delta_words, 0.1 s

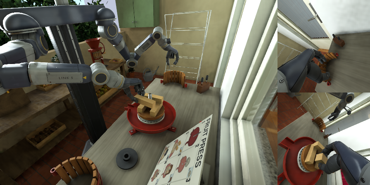R -31 361 534, 38 92 -9, 59 -17 79, 23, tips 15 26 124, 24 64 125, 6 65 125, -10 42 56, -22 42 51. L 217 343 933, -4 100 -5, -95 -6 -30, 38, tips 15 -20 124, 23 -74 125, 7 -74 126, -10 -40 66, -22 -39 60. Base. Camera 563, -4 53 85, 100 8 0

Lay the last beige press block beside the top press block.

R right 6 away 5 ccw 5 close 15t501519495i499492498m500491497r500500500l500500500 L right 14 down 2 away 20 tipnear 2 ccw 9 open 1t500500500i500500500m500500500r500500500l500500500
